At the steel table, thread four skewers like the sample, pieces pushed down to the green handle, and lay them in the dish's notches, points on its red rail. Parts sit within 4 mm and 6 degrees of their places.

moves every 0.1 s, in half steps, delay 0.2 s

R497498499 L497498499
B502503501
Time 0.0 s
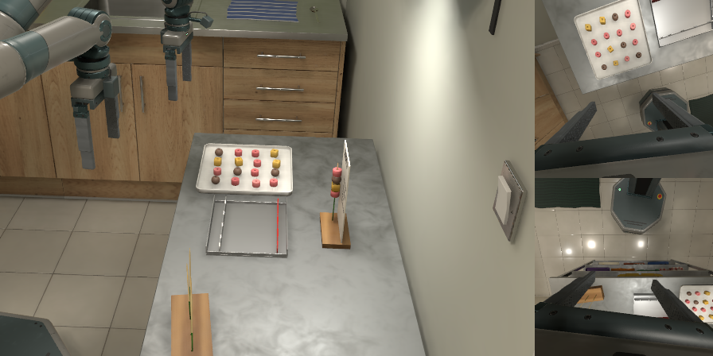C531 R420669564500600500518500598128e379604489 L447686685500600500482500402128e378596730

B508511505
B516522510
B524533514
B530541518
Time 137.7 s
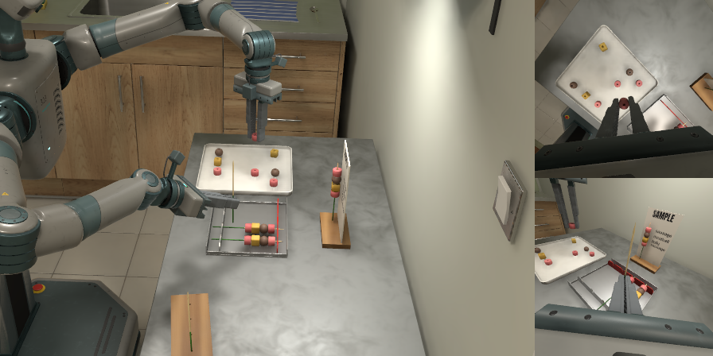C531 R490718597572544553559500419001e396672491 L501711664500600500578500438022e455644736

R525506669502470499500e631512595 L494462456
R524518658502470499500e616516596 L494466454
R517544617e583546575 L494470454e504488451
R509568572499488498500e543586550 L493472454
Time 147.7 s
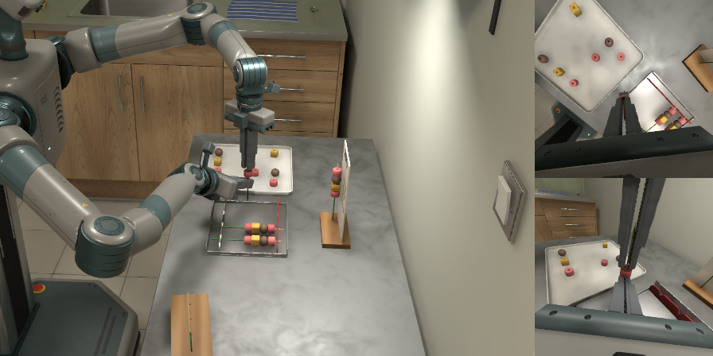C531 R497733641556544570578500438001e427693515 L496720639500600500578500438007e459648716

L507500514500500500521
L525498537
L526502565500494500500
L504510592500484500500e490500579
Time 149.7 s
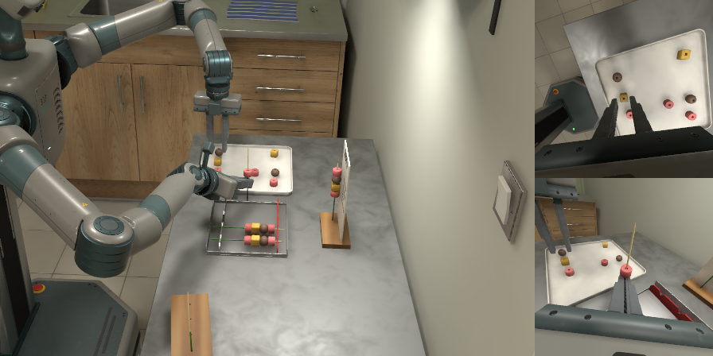C531 R497733641556544570578500438001e427693515 L473734686500600500599500484028e444650765

L497564499
L497562499
L498542501
L498522501
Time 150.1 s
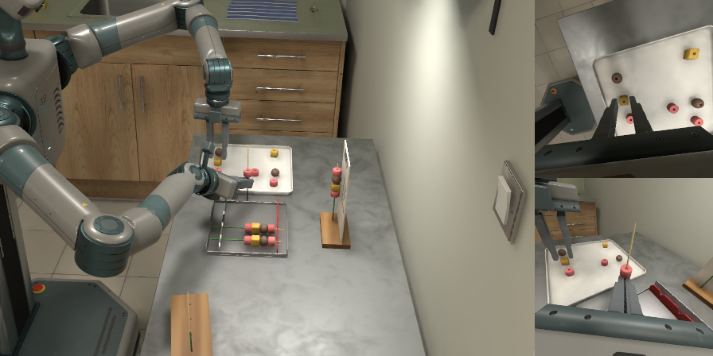C531 R497733641556544570578500438001e427693515 L473741686500600500599500486028e445653764

hold
hold
hold
L498498501500500500497
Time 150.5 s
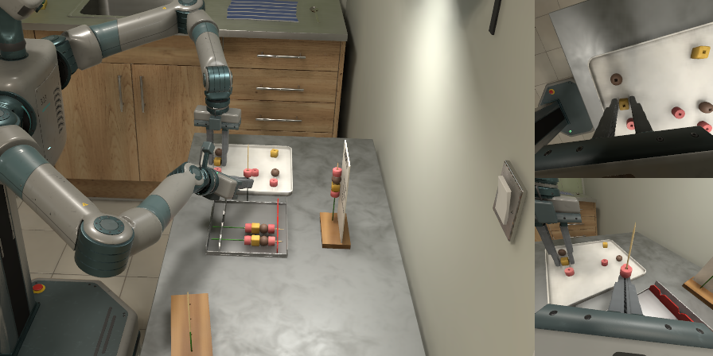C531 R497733641556544570578500438001e427693515 L473745686500600500599500486028e446656764

L498498501500500500496
hold
L498498501500500500497
hold
L498498501500500500497
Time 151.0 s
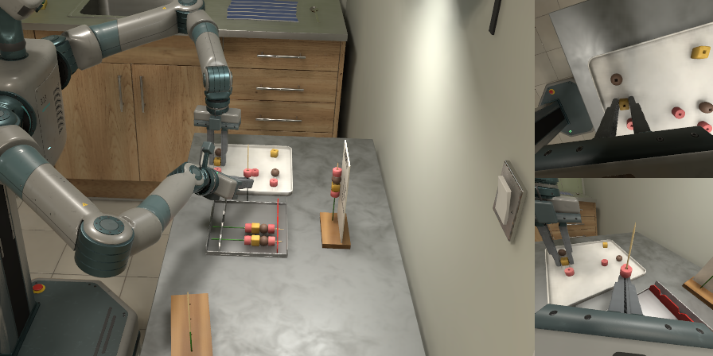C531 R497733641556544570578500438001e427693515 L473745686500600500599500486024e446656764

hold
hold
hold
hold
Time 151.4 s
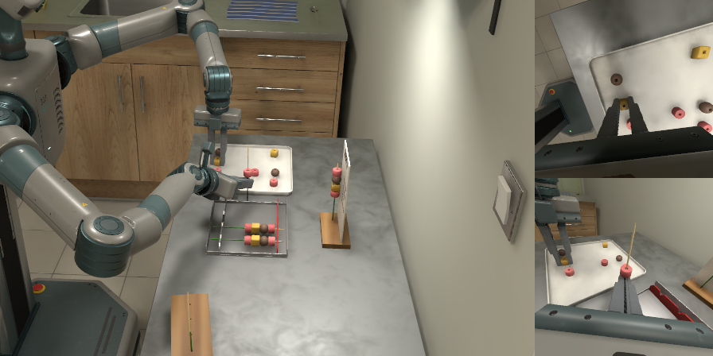C531 R497733641556544570578500438001e427693515 L473745687499600500599501486019e446656764

L499494498
L499470498500506500500
L504438494499512498500
L511408477499520498500e501450479
L522392455500526500500e510440457
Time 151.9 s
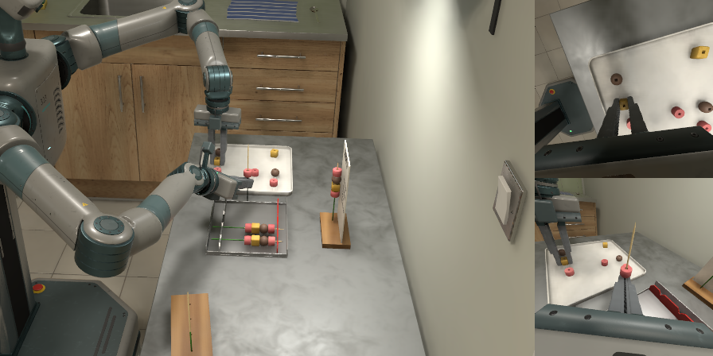C531 R497733641556544570578500438001e427693515 L473744686499600500599501485018e446656764

L536392428500530500500
L545398412501530502500
L550404403500530500500
L551408401500530500500
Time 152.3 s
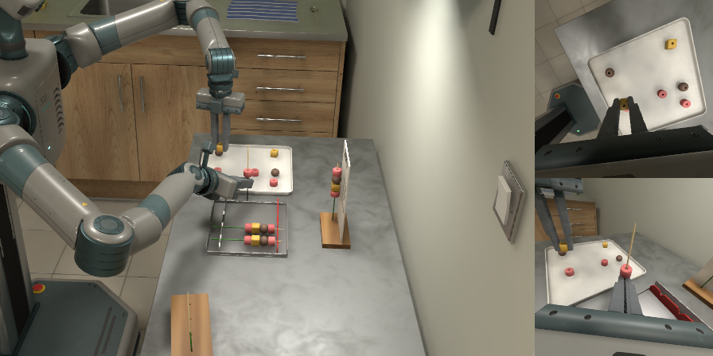C531 R497733641556544570578500438001e427693515 L476728680500600500596500472019e446647759

R498502501 L551408401499530498500
L551410401499530498500
L552418400499528498500
L553428401500528500500e517476377
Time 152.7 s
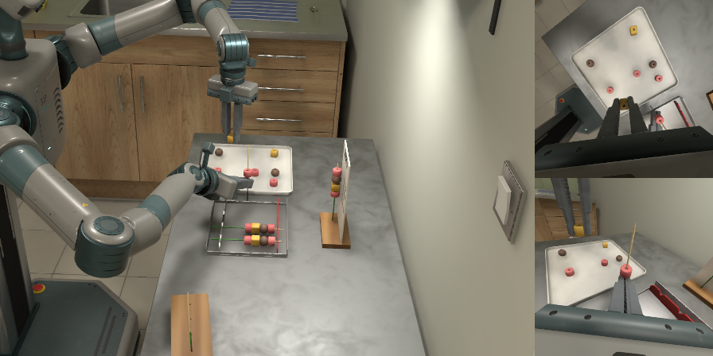C531 R497733641556544570578500438001e427693515 L485712664499600500590501456019e452641742

L548450409500524500500
L540468424499520498500
L525484452
hold
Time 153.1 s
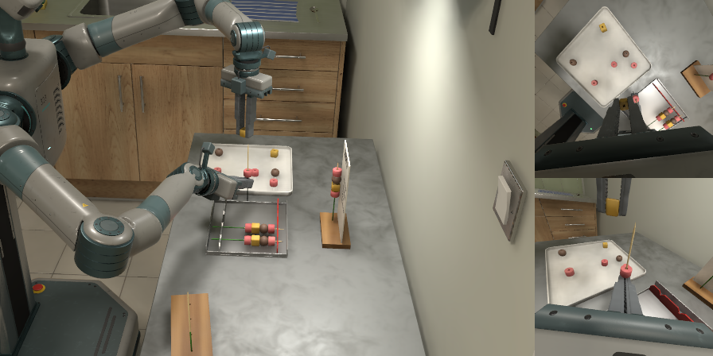C531 R497733641556543571578500438001e427693515 L494700648499600500582501442019e455636723

L504496494499502498500
L500498500
hold
hold
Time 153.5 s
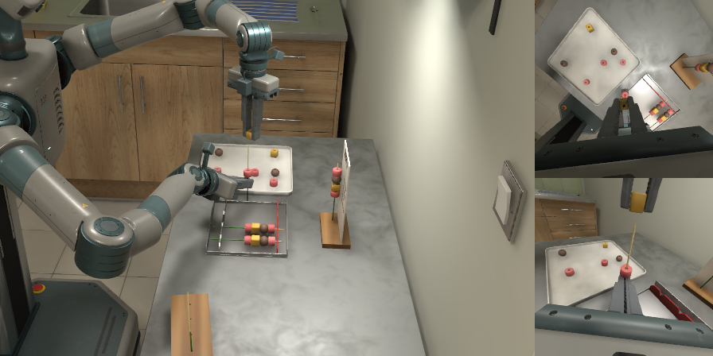C531 R497733641556543571578500438001e427693515 L498698642499600500579501438019e456636716

L493500495
L487502488
L487504487
L490508489
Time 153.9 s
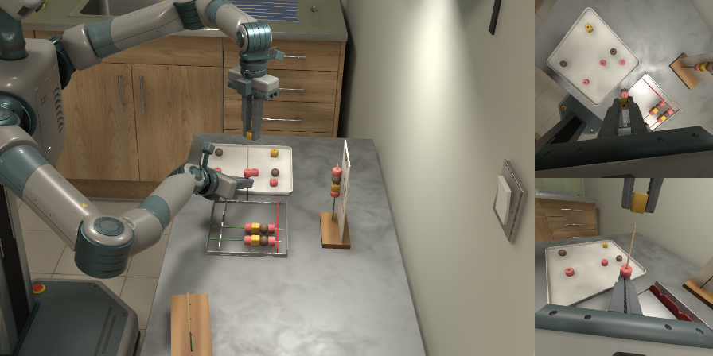C531 R497733641556543571578500438001e427693515 L498698641499600500578500438019e456636715

L495516494
L497524499
L496528502
L497528504
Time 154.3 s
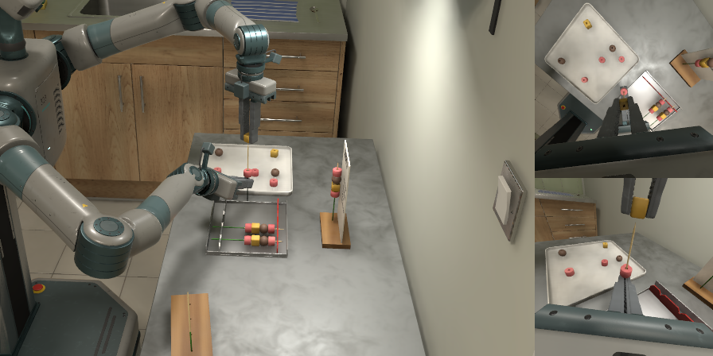C531 R497733641556543571578500438001e427693515 L496700639500600500578500438019e456637714

L497520504
hold
hold
hold
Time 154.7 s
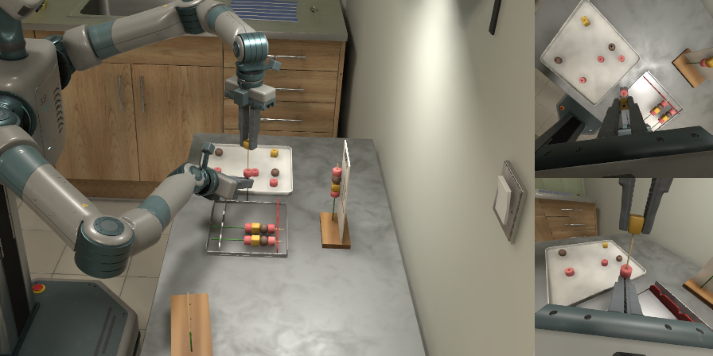C531 R497733641556543571578500438001e427693515 L496704639499600500578500438019e457639715

L498500501500500500511
hold
L498500501
hold
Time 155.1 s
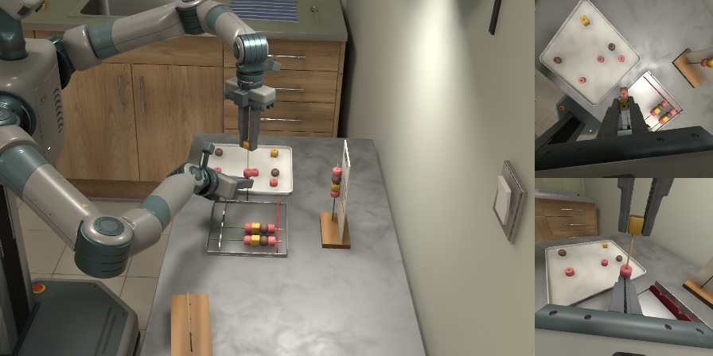C531 R497733641556543571578500438001e427693515 L496705639499600500578500438030e457640715

L499494503
L496476502
L496456502
L496458500
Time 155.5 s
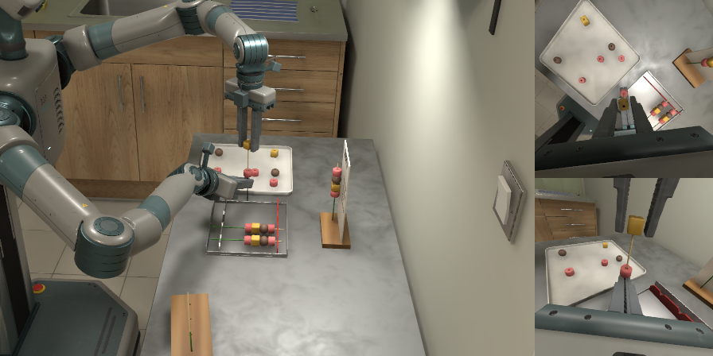C531 R497733641556543571578500438001e427693515 L496705639499600500578500438029e457640715

hold
hold
L499496503
hold
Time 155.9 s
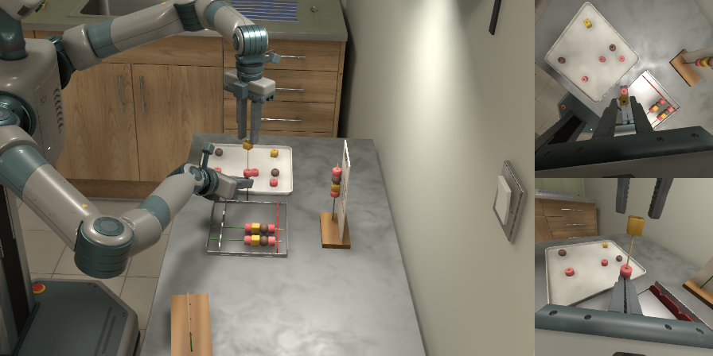C531 R497733641556543571578500438001e427693515 L496699639499600500578500438029e456637714

hold
hold
L498498501499500498479
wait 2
L497498504500500500500
